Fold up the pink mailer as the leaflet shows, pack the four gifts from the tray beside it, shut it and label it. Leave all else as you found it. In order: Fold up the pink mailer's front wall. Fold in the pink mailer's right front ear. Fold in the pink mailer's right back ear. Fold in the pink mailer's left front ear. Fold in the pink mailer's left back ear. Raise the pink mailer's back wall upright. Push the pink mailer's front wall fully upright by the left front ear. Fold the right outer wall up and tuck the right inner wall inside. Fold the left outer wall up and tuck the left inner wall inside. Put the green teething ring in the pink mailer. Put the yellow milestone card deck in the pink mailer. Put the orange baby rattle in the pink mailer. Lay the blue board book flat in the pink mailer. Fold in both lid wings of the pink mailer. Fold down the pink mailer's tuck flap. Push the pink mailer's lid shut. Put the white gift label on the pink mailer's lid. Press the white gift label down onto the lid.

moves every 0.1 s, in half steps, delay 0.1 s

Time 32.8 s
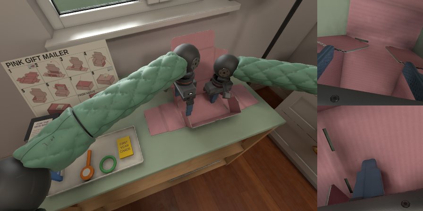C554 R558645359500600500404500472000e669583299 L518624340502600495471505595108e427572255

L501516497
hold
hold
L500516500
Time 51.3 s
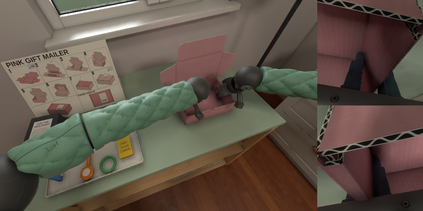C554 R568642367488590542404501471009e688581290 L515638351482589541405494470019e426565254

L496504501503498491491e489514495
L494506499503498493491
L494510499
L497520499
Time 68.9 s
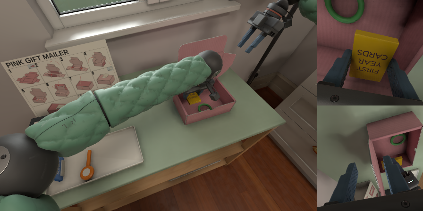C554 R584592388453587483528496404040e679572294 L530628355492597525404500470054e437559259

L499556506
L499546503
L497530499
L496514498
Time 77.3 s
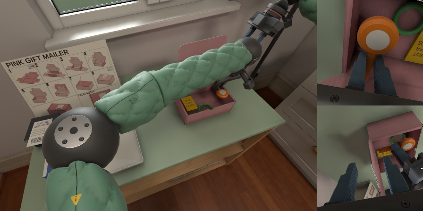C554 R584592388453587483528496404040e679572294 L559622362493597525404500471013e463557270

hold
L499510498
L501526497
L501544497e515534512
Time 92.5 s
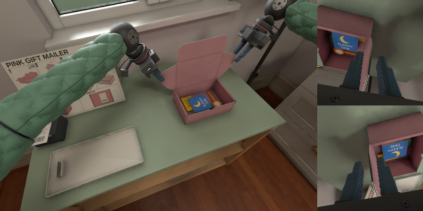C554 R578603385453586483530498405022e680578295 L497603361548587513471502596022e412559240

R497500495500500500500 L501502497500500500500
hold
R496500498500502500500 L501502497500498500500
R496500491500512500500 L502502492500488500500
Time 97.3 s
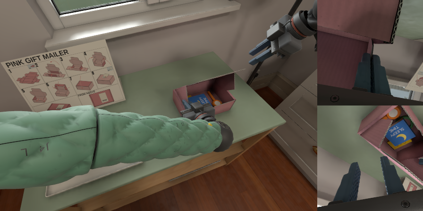C554 R576581358466590529480523405042e700550277 L520619341471536589405501469003e441527249

R398496488479454458500e347458573
R397500487481456460509e341464565
R397512487483464468500e352482555
R408528484488474479500e376502544
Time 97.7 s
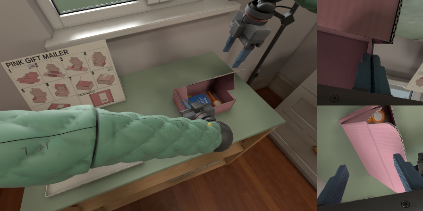C554 R555580356490599506518508402071e670540291 L520619341471536589405501469003e441527249

R448536477492486488500e431514527
R491540468494496494500
R509542470493500497500
R508550476491500497500
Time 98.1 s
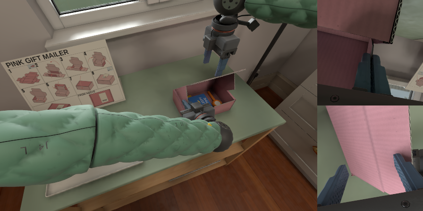C554 R543588351501600497530497405070e656541296 L520619341471535589405501469003e441526249

R504556481488502496500e490534514
R503556483491502497497
R500538493507500503500
R499524498522500507494
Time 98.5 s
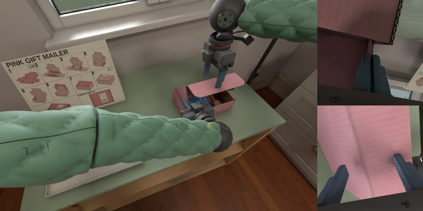C554 R544598347504599489530489405070e656545297 L520619341471535589405501469003e441527249

R499514503530502509500
R497512507531502511494
R497514509531500511500e521508496
R496514512531500511487e518506495
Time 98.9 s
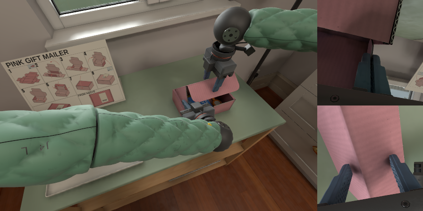C554 R544602348498600507530507405058e662546296 L520619341471536589405501469003e441527249

R494514513530500509500
R494516516529500507490
R493514519523500506485
R494514516516500506500
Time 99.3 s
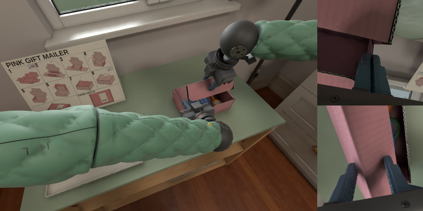C554 R543604351491596528529530409039e667546294 L520619342471536589405501469003e441527249

R497512509
hold
hold
hold
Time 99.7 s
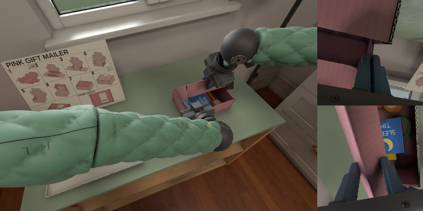C554 R542606353489593535529537411032e668547294 L520619342471536589405501468003e441527249

L501496497502500499511
hold
hold
R500502500
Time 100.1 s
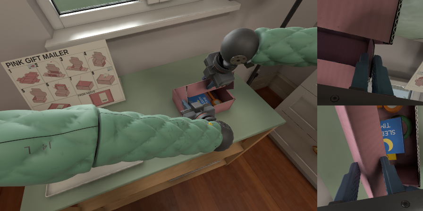C554 R542606353488593535529536411032e668547294 L520619342470536589405501468014e442527250

L499498496
L506492479503498501500
L512486461504496502500
L518480445504498502500e514490503
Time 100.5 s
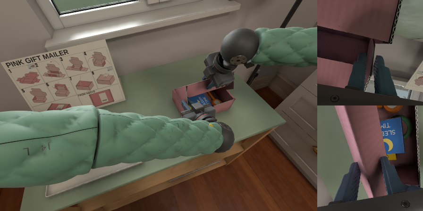C554 R542606353488593535529536411032e668547294 L521618340470535589405501468014e442527250

R502502499503502501500 L517474431501500502500e508482494
R503508493509502503500 L489474430494502502500e478478474
R504516488519502507500 L458476434483506504500e448472451
R504526485530502509500 L445480450469510508500e438464436
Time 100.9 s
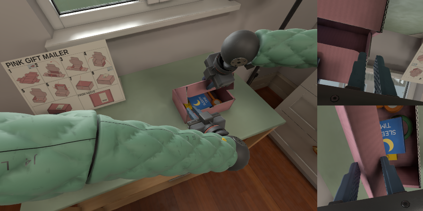C554 R542607353488592537528539412032e669547294 L523614327470535589405499468014e441521246

R507536481539500512500 L445480464458514513500e435462428
R508542480543500514500 L443480473452518515500e422490430
R505538482538500513500 L447482478453518512500e425502437
R501528487513498506500 L453484481462514508500
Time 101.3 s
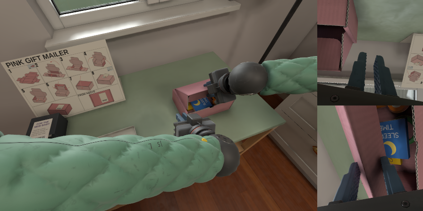C554 R544613349480577560523563426033e677552292 L511610318474556579403484480014e427514230

R502516492487496494513 L468488485473510506500
R506510487462498487500 L483492492485506503500
R507510478448500484524
R506510472450500486500e467490512 L498498497
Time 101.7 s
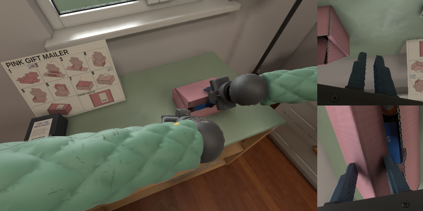C554 R545618347481581556526559423047e677553292 L504608315478570567403476493014e419512221

R507512471455500487500
R507514474463500488500
R507518478466500489500
R504522485472500490500
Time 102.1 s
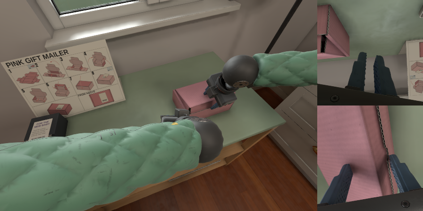C554 R546621341491596526531528409058e672551293 L504608315478571567403477493014e419512220

R502524492476500492503
R501524494482500495500
R501518497489500498500e479514512
R501508497
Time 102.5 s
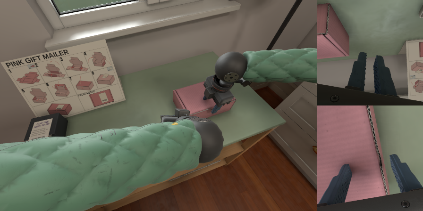C554 R547626340496600509532509406061e668554296 L504608315478571567403477493014e419512221

R501506497499500498500
L500498500498500501500
hold
hold
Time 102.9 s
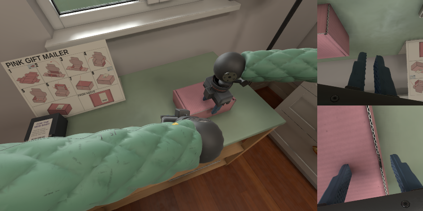C554 R547627340497600508532508406061e667554296 L504608315478571567403476493014e419512221

hold
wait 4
R502482499 L471498493503506508500e476520492
R507460500497504499484 L440502489506514516500e439548473
R536442507498520501500 L405504484506524523500
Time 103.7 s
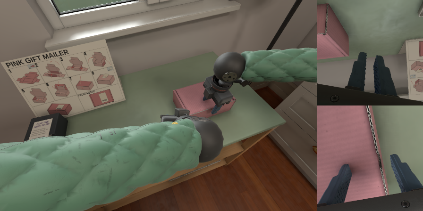C554 R547626340497600507532508406061e667553296 L502608315477570568404474494014e417513219

R569442514499538503466 L383504479507530529500
R593450520501548504500e564492470 L376502479509532532500e416536407
R603462525501552504477e564494467 L374506481509532535500e422538401
R606468526498554504500e562500466 L375506482509532535500e426544396
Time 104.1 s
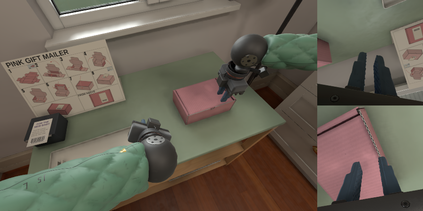C554 R560615343497600508508508401027e679550290 L478610311479562576412455512014e398522201

R599470526498552504492e555504468 L375508482508532533500e430552391
R578476520499542503500e539504476 L382506482507528532500e439554394
R558482514501530502500e525504483 L387506482507528529504e445568395
R533488507500518500500 L394504482507524524500e445590395
